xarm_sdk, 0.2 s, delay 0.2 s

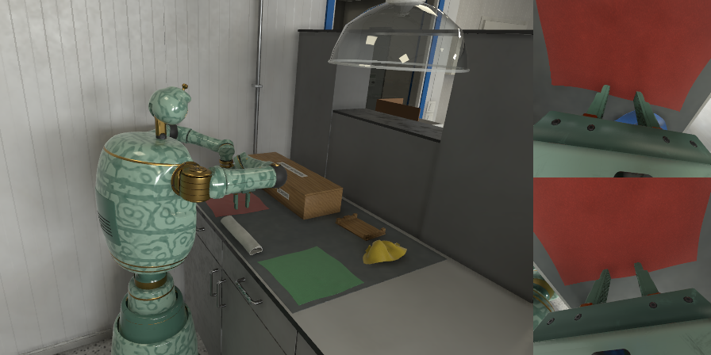R 448 -7 932, -1 -1 -100, 96 -28 -1, 43. L 513 202 933, 1 0 -100, -96 27 -1, 43. Base. Camera -532 -1219 1644, 64 69 -34, 74 -67 5
right.set_servo_cartesian([448.3, -6.5, 931.5, -179.6, 0.4, 73.7])
right.set_gripper_position(335)
left.set_servo_cartesian([512.8, 201.8, 933.1, -179.6, 0.1, -105.8])
left.set_gripper_position(335)
base.move(0.0, 0.0, 0.0)

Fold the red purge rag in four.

right.set_servo_cartesian([449.1, -8.1, 919.1, -180.0, 0.6, 73.8])
left.set_servo_cartesian([513.7, 200.7, 918.5, -179.6, 0.0, -105.8])
base.move(0.0, 0.1, 0.0)
